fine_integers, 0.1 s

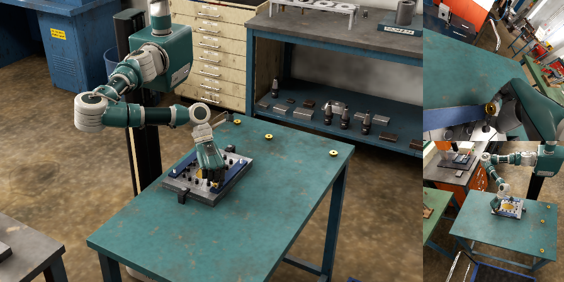R 456 -351 62, 0 1 -100, 79 -62 0, 11, tips 14 28 124, 15 63 126, 7 45 63, -10 43 56, -22 42 51. Base. Camera 1050 -1426 993, -42 74 -53, 88 48 -3
45640,-35098,6220,-28206,-13716,-14,1105,1378,2795,12425,1537,6334,12562,665,4466,6252,-987,4273,5591,-2169,4168,5106,0,0,0

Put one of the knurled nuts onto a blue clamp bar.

45637,-35099,6065,-30819,-5799,96,0,1649,4517,11936,1806,4608,11975,662,4471,6250,-999,4300,5574,-2099,4082,5175,-19,-11,-3
